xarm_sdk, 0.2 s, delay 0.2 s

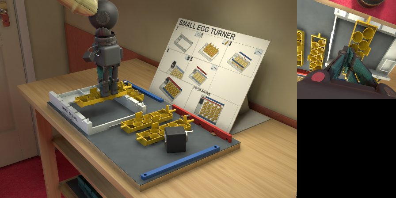R 709 -431 115, 0 0 -100, 33 94 0, 2. Camera -108 -1208 573, 73 55 -40, 60 -80 -2
arm.set_servo_cartesian([709.5, -431.1, 115.2, -179.9, 0.0, 160.9])
arm.set_gripper_position(12)

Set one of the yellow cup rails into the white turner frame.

arm.set_servo_cartesian([708.1, -428.8, 107.3, -179.8, 0.0, 160.9])
arm.set_gripper_position(3)
